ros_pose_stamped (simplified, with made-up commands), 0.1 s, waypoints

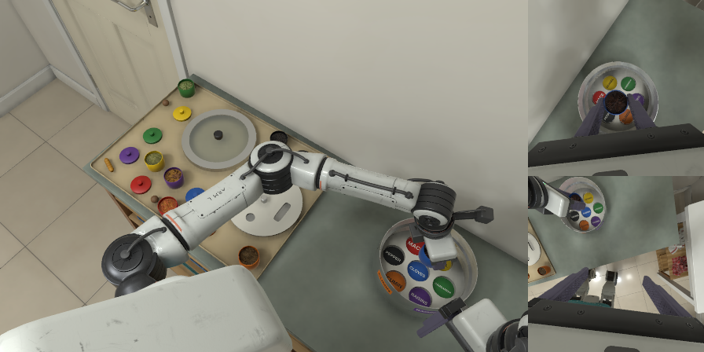R 416 -144 1155, 0 0 -100, 0 -100 0, 128. L 627 50 936, 29 -13 -95, -40 -92 0, 53. Base. Camera 155 -80 1808, 22 48 -85, 89 -46 -3
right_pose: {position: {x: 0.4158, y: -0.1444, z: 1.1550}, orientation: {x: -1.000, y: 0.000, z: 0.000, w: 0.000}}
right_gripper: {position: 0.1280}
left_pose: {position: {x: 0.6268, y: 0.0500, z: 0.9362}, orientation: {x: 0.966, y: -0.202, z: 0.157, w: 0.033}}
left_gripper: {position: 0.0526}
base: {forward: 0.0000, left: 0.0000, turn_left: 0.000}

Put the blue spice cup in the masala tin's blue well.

right_pose: {position: {x: 0.4161, y: -0.1450, z: 1.1553}, orientation: {x: -1.000, y: 0.000, z: 0.000, w: 0.000}}
left_pose: {position: {x: 0.6267, y: 0.0500, z: 0.9092}, orientation: {x: 0.966, y: -0.202, z: 0.157, w: 0.033}}
left_gripper: {position: 0.0426}
base: {forward: -0.0002, left: 0.0000, turn_left: 0.000}
